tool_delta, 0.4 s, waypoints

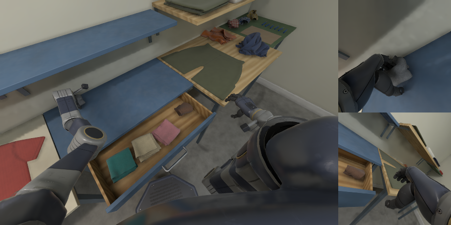R 326 538 392, -14 88 45, -27 -47 84, 72, tips 15 3 124, 21 90 125, 4 91 125, -12 91 121, -28 93 108. L -579 608 478, -15 98 11, 76 19 -62, 70, tips 15 -4 124, 21 -89 125, 4 -89 125, -12 -90 121, -27 -91 109. Base. Head -18 56. Camera 1431, 0 83 56, 100 0 0

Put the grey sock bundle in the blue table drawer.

R500500500500500500501t500499500i500500500m500500500r500500500l499500500 L501502504498500500483t500491500i500509501m500508500r500508500l500508501 B500500500 E501500
